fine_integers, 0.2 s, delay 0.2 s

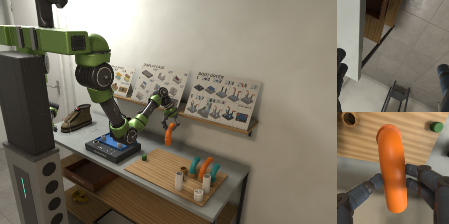R 602 -288 1066, 12 7 -99, -26 97 4, 26, tips 0 -20 144, 12 23 146, -12 23 146. L 230 477 927, 21 38 -90, -94 -18 -29, 126, tips 0 75 145, 12 -74 147, -12 -74 147. Base. Camera -609 -1021 1700, 80 50 -35, 54 -84 4
60222,-28797,106562,-3859,29870,833,2621,0,-2035,14401,1151,2275,14635,-1152,2317,14622,23007,47711,92715,-21239,16599,1017,12610,0,7518,14543,1151,-7409,14653,-1152,-7409,14653,0,0,0

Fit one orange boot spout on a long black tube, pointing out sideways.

60251,-17394,110730,-7619,29216,1262,1161,0,1552,12311,1152,-921,13140,-1152,-828,13234,23002,47717,92717,-21236,16598,1010,12610,0,7520,14542,1151,-7410,14652,-1152,-7410,14652,-5,-19,-2
